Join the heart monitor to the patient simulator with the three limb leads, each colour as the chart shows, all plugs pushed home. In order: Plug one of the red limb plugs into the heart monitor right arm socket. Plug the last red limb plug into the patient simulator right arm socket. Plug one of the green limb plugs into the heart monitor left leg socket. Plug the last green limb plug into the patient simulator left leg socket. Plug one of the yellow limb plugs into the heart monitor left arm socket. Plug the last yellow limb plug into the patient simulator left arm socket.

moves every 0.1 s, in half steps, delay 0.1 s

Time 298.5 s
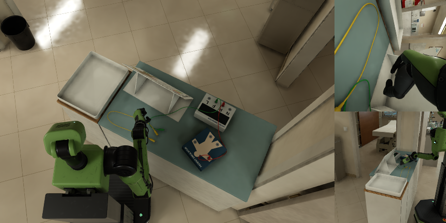C567 R485903415555567549433500574010t518529607i517565608m507544575r490540566e483878303

B500500463
R501500497 B500500447
B500500437
R501500497 B500500435
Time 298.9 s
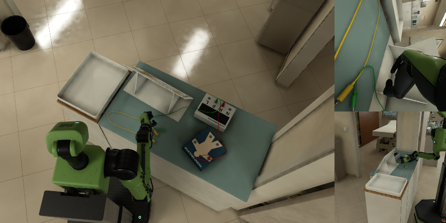C567 R494903410559567544440500580010t518529607i517565608m507544575r490540566e483878298

B500500440
B500500453
B500500470
R499500503
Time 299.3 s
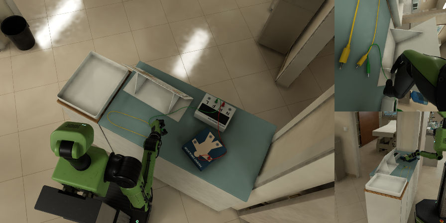C567 R513903395566567533455500590010t518529607i517565608m507544575r490540566e481878288

hold
hold
hold
hold
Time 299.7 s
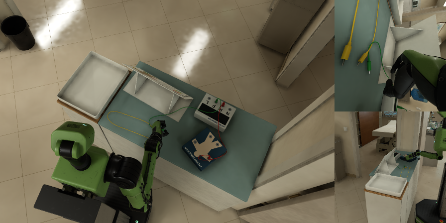C567 R513903395566567532456500590010t518529607i517565608m507544575r490540566e481878288

R478498503500502506500
R454498508498502513500
R443504513495500512500
R448508514494498508500
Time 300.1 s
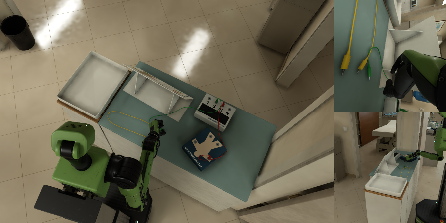C567 R508903396563571531457498590010t518529607i517565608m507544575r490540566e476879289

R467508508497498505500
hold
hold
hold
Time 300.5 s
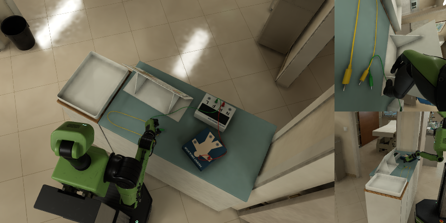C567 R502904397560573531456499590010t518529607i517565608m507544575r490540566e468879292

R510526505
R521552512499502498500
R528566516
R526564515499502498500
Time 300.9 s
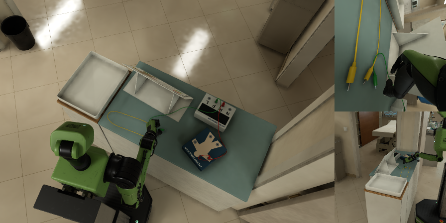C567 R504909398561573530457499590010t518529607i517565608m507544575r490540566e470879293

R515556508
R505544503
R498530501
R498520501
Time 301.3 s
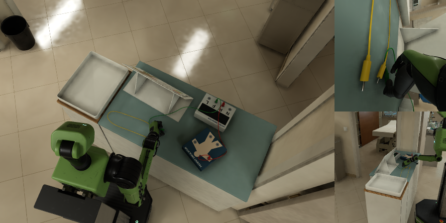C567 R508921400562573529457500590010t518529607i517565608m507544575r490540566e473880295

R500512500
R500508500
hold
hold
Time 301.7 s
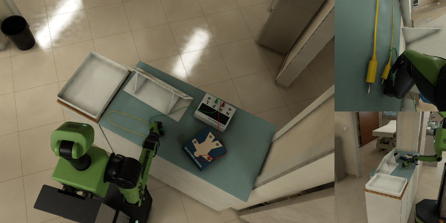C567 R508923400562573530457499590010t517529606i517565608m507544575r490540566e473880295

hold
Rt501504500i501495500
hold
hold
Rt500503500i500495500
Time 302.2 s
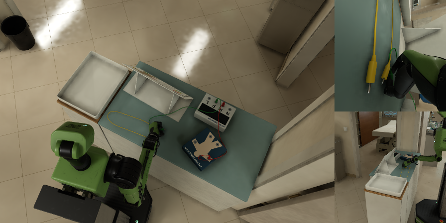C567 R508923400562573530457499590008t517530606i518563608m507544575r490540566e473880295

Ri500495500
Rt500499500i500499500
Rt501500499i501498499m500500499
Rt501503497i501496497m500500497r500500497
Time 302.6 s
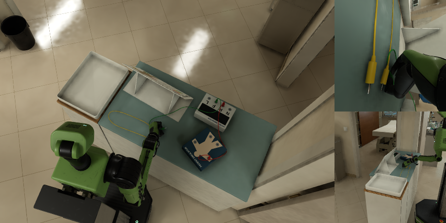C567 R508923400562573530457499590003t517533606i518559608m507544575r490540566e473880295

Rt501507497i501492496
Ri501493497m500500497r500500497
R501502497t501506498m500500497r500500497
R508498500499498496500i501493498m500500497
